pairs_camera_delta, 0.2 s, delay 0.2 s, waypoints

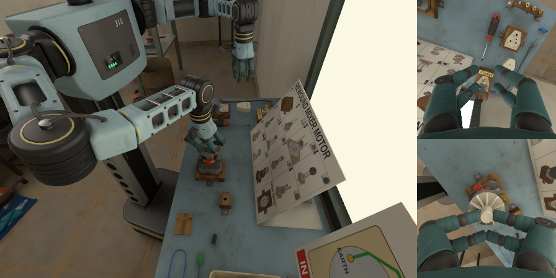R -11 33 640, 8 70 71, 83 35 -44, 13, tips 19 -14 107, 19 15 107, -19 5 107, -19 -7 107. L 132 -246 761, 7 71 70, -22 -67 71, 24, tips 19 20 131, 19 -20 131, -19 -20 131, -19 21 131. Base. Camera 619, -7 -71 -70

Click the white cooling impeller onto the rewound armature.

R: position x=+0 y=+0 z=+1 rotation rx=-0.1 ry=+0.0 rz=+0.0 grip=+21 thumb thumb_x=+0 thumb_y=-14 thumb_z=+2 index index_x=+0 index_y=+13 index_z=+2 middle middle_x=+0 middle_y=+21 middle_z=+1 ring ring_x=+0 ring_y=-20 ring_z=+1 | L: position x=+0 y=+0 z=+1 rotation rx=+0.4 ry=-0.2 rz=-0.3 grip=-1 thumb thumb_x=+0 thumb_y=+0 thumb_z=+0 index index_x=+0 index_y=+0 index_z=+0 middle middle_x=+0 middle_y=+0 middle_z=+0 ring ring_x=+0 ring_y=+1 ring_z=+0 | base forward=+0 left=+0 turn_left=+0.0
